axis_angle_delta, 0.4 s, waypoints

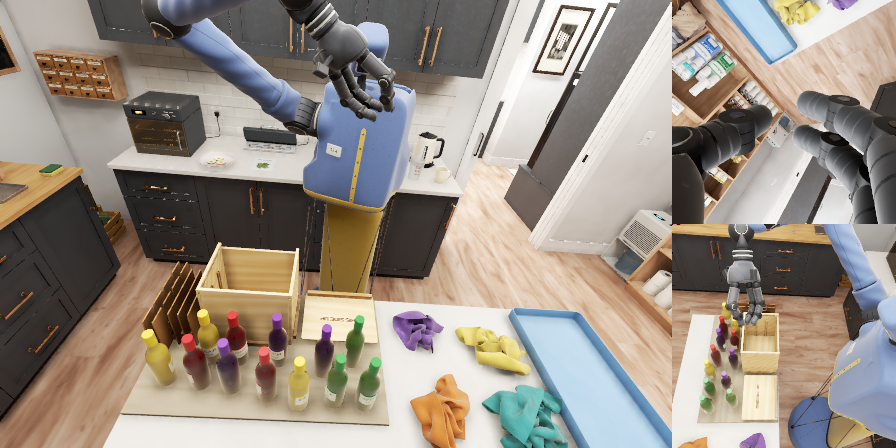R 576 177 839, -29 63 -72, -43 -76 -48, 17, tips 0 -21 177, 15 19 178, -15 18 178. Base. Camera 1250 305 1016, -77 -22 -59, -34 94 9

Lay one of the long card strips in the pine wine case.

position: 7.1 -12.1 -9.7; rotation: -0.38 0.44 -0.81 37.7; gripper: 1.7; thumb: 0.0 0.0 0.0; index: 0.0 0.0 0.0; middle: 0.0 0.0 0.0
base: 0.0 0.1 0.0
